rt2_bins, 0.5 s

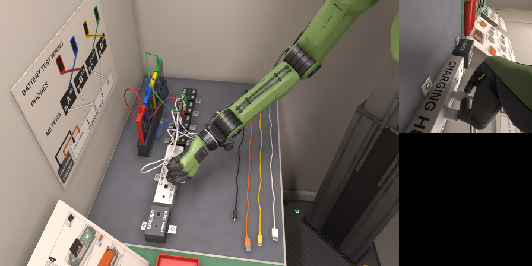R 505 -360 58, 60 -62 -51, 74 67 5, 4, tips 17 33 106, 18 59 110, 6 45 62, -10 43 56. Base. Camera 799 138 824, -44 -53 -73, -77 64 0

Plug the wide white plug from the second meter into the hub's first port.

0 129 127 126 128 128 128 255 128 129 127 128 127 127 128 128 128 128 128 128 128 128 128
